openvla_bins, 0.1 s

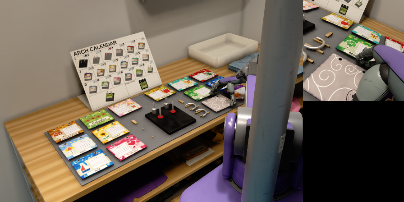R 328 -11 1456, -24 91 32, -61 -40 68, 93, tips 15 -16 119, 21 110 115, 4 111 119, -13 111 116, -28 107 94. Base. Camera 785, -6 -86 -51

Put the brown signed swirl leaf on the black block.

128 130 129 128 128 128 255 128 128 128 128 128 128 128 128 128 128 128 128 128 128 128 128 128 128
